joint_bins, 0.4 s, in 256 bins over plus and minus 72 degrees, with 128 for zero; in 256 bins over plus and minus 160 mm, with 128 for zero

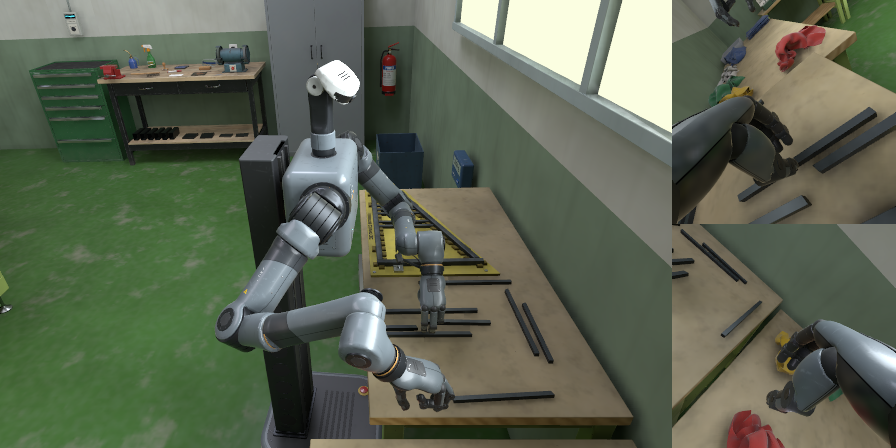R joints -37 35 54 133 78 -83 -21, 300 -518 176, 5 1 -100, 98 18 5, 41, tips 17 18 124, 26 76 125, 6 76 125, -13 41 66. L joints 34 22 -69 118 38 -63 3, 338 -161 46, 1 -6 -100, -9 99 -6, 18, tips 17 -29 124, 25 -64 124, 6 -64 125, -13 -40 66. Torso joints 707. Base. Camera 231 -1091 909, -12 85 -51, 99 12 -4

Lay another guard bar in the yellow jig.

128 128 128 128 128 128 128 110 128 128 128 128 128 128 128 128 128 128 128 128 125 128 126 124 126 134 125 49 128 128 128 128 128 128 128 128 128 128 128 128 128 128 128 128
